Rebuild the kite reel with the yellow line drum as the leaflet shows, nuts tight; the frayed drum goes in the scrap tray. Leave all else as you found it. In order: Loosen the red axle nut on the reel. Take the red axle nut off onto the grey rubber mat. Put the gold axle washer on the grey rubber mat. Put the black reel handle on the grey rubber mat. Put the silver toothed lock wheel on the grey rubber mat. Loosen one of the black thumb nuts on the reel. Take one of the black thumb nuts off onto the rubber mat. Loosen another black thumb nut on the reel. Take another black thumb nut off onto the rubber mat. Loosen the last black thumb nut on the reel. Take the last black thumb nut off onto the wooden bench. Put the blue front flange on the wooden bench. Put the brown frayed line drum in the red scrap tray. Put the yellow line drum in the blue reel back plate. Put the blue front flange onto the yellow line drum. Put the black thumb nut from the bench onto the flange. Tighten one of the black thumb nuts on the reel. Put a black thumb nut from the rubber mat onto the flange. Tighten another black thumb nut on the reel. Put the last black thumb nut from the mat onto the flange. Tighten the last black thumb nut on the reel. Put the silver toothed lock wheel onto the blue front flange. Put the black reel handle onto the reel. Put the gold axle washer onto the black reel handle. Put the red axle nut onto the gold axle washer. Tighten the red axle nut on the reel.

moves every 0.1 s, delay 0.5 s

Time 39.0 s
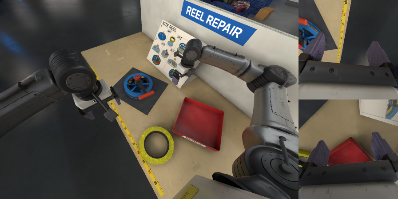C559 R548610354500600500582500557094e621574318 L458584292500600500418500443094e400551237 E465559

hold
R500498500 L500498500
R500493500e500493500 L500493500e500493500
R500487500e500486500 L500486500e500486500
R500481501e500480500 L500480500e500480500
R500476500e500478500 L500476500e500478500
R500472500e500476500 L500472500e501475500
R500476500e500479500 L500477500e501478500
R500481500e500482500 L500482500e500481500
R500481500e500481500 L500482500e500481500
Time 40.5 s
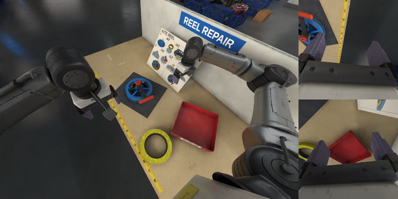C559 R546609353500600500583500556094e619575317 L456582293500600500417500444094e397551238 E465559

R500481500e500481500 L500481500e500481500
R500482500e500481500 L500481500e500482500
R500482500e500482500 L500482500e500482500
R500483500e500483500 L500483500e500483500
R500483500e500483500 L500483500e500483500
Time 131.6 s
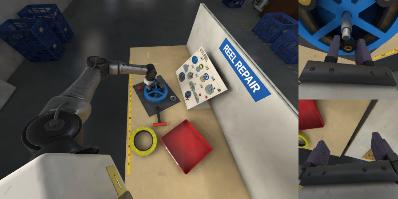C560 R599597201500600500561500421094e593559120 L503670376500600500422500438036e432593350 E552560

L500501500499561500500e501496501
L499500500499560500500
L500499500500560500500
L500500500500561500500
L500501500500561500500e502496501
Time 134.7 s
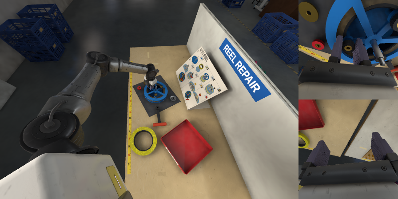C560 R599597201500600500561500421094e593559120 L503670376500600500570500429026e434589351 E552560

L500500500500439500500
L500500500500439500500
L500500500500439500500
L500500500500439500500e500501500
L500500500500439501500
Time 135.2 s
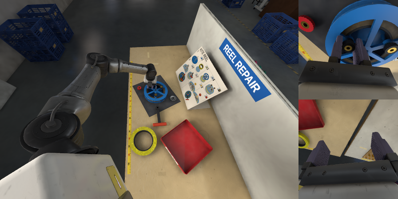C560 R599597201500600500561500421094e593559120 L503670376500600500600500508026e433590351 E552560

L500500500500439501500
L500500500500439500500
L500500500500439500500e500501500
L500500500500439500500
L500500500500439500500
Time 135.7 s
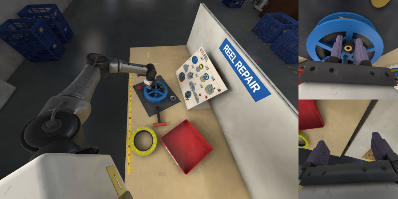C560 R599597201500600500561500421094e593559120 L503670376500600500538500593026e433591351 E552560

L500500500500439500500
L500500500500439500500e501501500
L500500500500439500500
L500500500500439500500
L500500500500439500500
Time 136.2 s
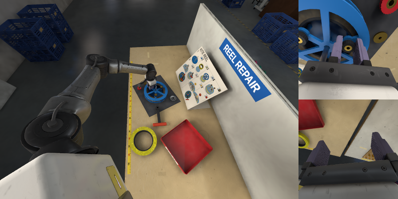C560 R599597201500600500561500421094e593559120 L503670376500600500443500582026e432591350 E552560

L500500500500439500500
L500500500500439500500e501501500
L500500500500439500500
L500500500500439500500
L500500500500452500500
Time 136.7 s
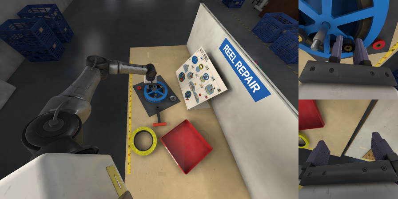C560 R599597201500600500561500421094e593559120 L503670376500600500403500476026e432593350 E552560

L500500500500476500500
hold
hold
L500500500500500500510
hold
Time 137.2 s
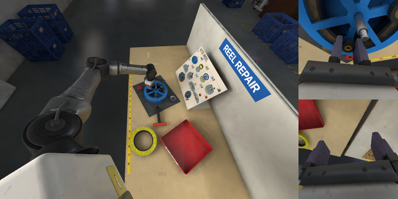C560 R599597201500600500561500421094e593559120 L503670376500600500471500404026e431595349 E552560

hold
hold
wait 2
L500500500500504500500
L500500500500524500500e502495502
L500500500500546500500
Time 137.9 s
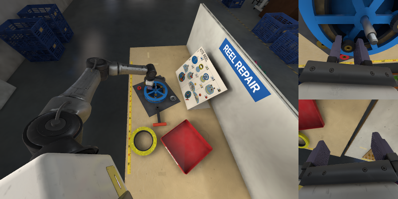C560 R599597201500600500561500421094e593559120 L503670376500600500477500403036e431595349 E552560

L500499501500559500500
L500500500500561500500
L500500500500561500500
L500500500500561500500
L500500500500561501500e503494502
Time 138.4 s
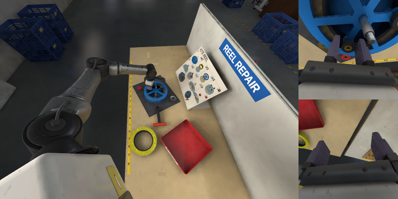C560 R599597200500600500561500421094e593559120 L503670376500600500455500411036e432594350 E552560

L500500500500561501500
L501500500500561500500
L500500500499561500500
L500500500499560500500
L500500500500561500500
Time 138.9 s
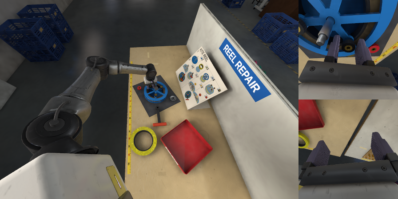C560 R599597201500600500561500421094e593559120 L503670376500600500401500488036e432594350 E552560

L500500500500561500500e501496501
L499500500500561500500
L500499500500560500500
L500500500500561500500
L500500500500561500500e501496501
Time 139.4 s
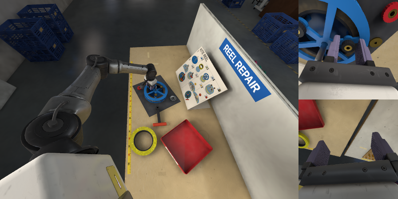C560 R599597201500600500561500421094e593559120 L503670376500600500453500588036e432592350 E552560

L500500500500561500500
L500500500500561500500
L500501500500561500500
L500500500500561500500e502497501
L500500500500560500500
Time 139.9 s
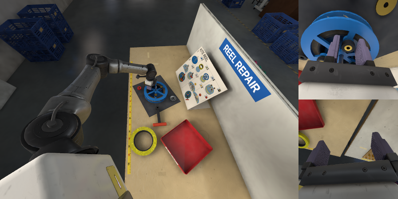C560 R599597201500600500561500421094e593559120 L503670376500600500558500582036e433591351 E552560

L501499500500560500500
L500500500499557500500
L500500500499537500500
L500500500500514500500
hold
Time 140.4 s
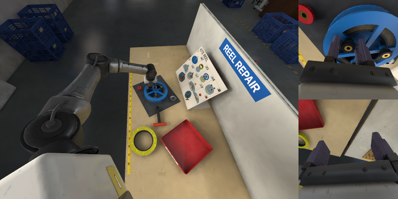C560 R599597201500600500561500421094e593559120 L503670376500600500600500497036e433590351 E552560

L500500500500500500500
hold
hold
L500500500500500500464
hold
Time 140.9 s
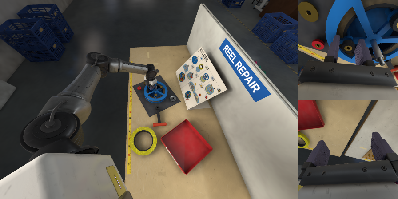C560 R599597201500600500561500421094e593559120 L503670376500600500570500429036e433590351 E552560

hold
hold
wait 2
L500500500500496500500
L500500500500475500500e501498501
L500500500500453500500
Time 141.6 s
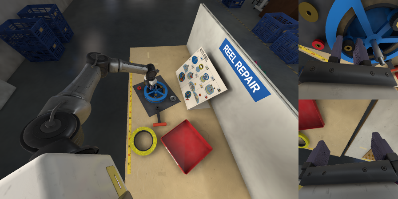C560 R599597201500600500561500421094e593559120 L503670376500600500570500428026e433590351 E552560

L500500500500442500500
L500500500500440500500
L500500500500439500500e500500500
L500500500500439500500
L500500500500439501500
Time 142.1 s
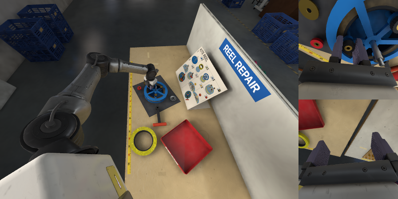C560 R599597201500600500561500421094e593559120 L503670376500600500579500439025e433589351 E552560

L500500500500439501500
L500500500500439500500
L500500500500439500500e500500500
L500500500500439501500
L500500500500439501500
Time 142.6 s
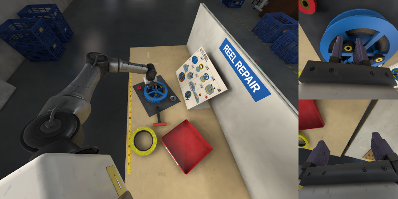C560 R599597201500600500561500421094e593559120 L503670376500600500587500550025e433590351 E552560

L500500500500439500500
L500500500500439500500
L500500500500439501500e501500500
L500500500500439500500
L500500500500439500500
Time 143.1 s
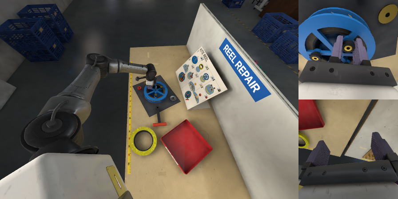C560 R599597201500600500561500421094e593559120 L503670376500600500495500600025e432591350 E552560

L500500500500439501500
L500500500500439500500e501501500
L500500500500439500500
L500500500500439500500
L500500500500439500500
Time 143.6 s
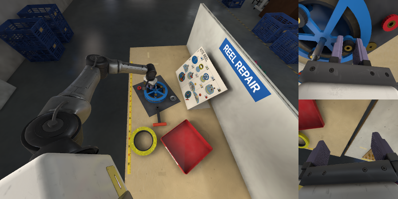C560 R599597201500600500561500421094e593559120 L503670376500600500409500541025e432592350 E552560

L500500500500439500500
L500500500500443500500e500501500
L500498500500463500500
L500496500
L500493500
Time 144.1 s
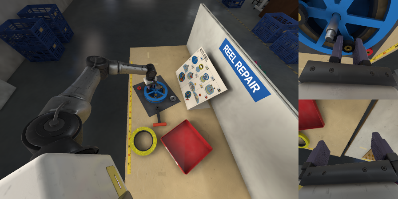C560 R599597201500600500561500421094e593559120 L503670376500600500422500437025e431594350 E552560

L500493500500500500500
L500495501
hold
L500500500
hold
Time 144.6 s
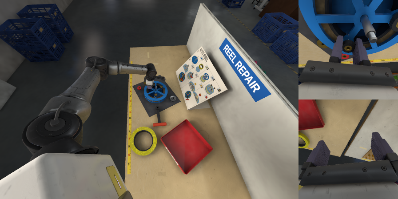C560 R599597201500600500561500421094e593559120 L503669376500600500477500403025e431594350 E552560

L500498500
L500489500
L500479498500503500500
L499476490500517500500
L498481481500532500500
L498494474499541500500
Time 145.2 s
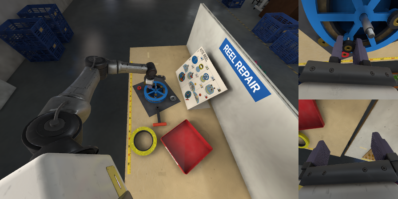C560 R599597201500600500561500421094e593559120 L503667376500600500477500403025e431593350 E552560

L497505471499545500500e494497500
L497510470500547500500e496497500
L497509471500547500500
L498509471500547500500
L498509471500547500500
